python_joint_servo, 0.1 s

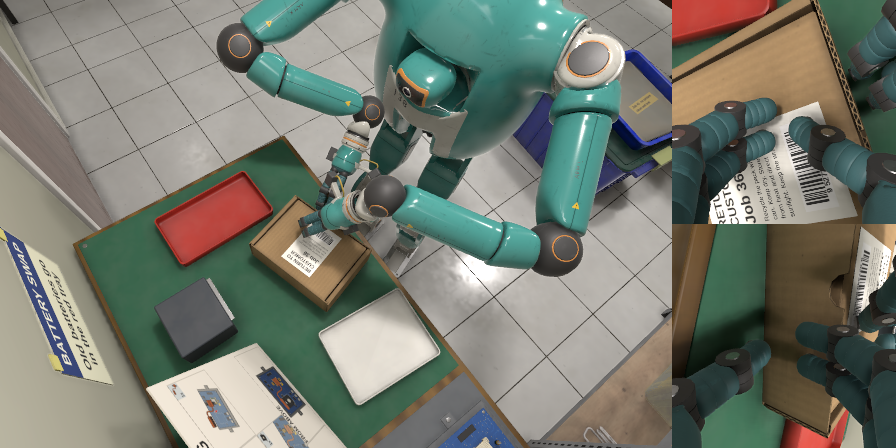R joints 78 37 -105 132 -1 -95 115, 397 -50 41, 81 16 -56, 55 11 83, 16, tips 0 -17 146, 12 15 146, -12 16 147. L joints 70 40 -60 104 67 -63 49, 468 -32 83, 20 -50 -85, -86 33 -39, 7, tips 0 12 144, 12 -13 147, -12 -13 147. Torso joints 473. Base. Camera 782 206 911, -38 -22 -90, -61 79 6
right.servo_j([1.362, 0.654, -1.841, 2.308, -0.018, -1.662, 2.002])
right.gripper.move(0.016)
right.move_thumb(0.000, -0.017, 0.146)
right.move_index(0.012, 0.015, 0.146)
right.move_middle(-0.012, 0.016, 0.147)
left.servo_j([1.219, 0.695, -1.051, 1.823, 1.169, -1.104, 0.848])
left.gripper.move(0.007)
left.move_thumb(0.000, 0.012, 0.144)
left.move_index(0.012, -0.013, 0.147)
left.move_middle(-0.012, -0.013, 0.147)
torso.move(0.473)
base.move(0.000, 0.000, 0.000)

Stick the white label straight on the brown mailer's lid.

right.servo_j([1.362, 0.654, -1.840, 2.307, -0.018, -1.662, 2.002])
left.servo_j([1.233, 0.711, -1.032, 1.819, 1.208, -1.119, 0.828])
left.gripper.move(0.010)
left.move_thumb(0.000, 0.015, 0.146)
